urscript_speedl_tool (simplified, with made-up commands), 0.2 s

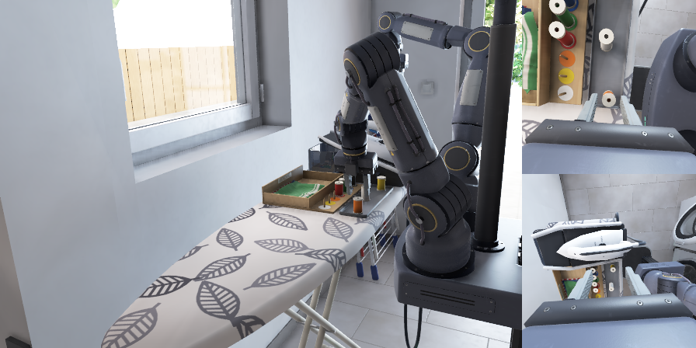R 434 153 1575, 0 100 0, 87 0 -49, 60. L 263 407 1258, 13 97 23, 87 0 -50, 41. Base. Camera 1399, -1 26 96, 100 5 0

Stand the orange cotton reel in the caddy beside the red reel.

right: speedl(in_tool([0.000, 0.000, 0.000, 0.00, 0.00, 0.00]), a=5)
right: rq_move(116)
left: speedl(in_tool([-0.027, 0.007, 0.084, 0.00, 0.00, 0.00]), a=5)
left: rq_move(160)
set_base([0.000, 0.000, 0.00])
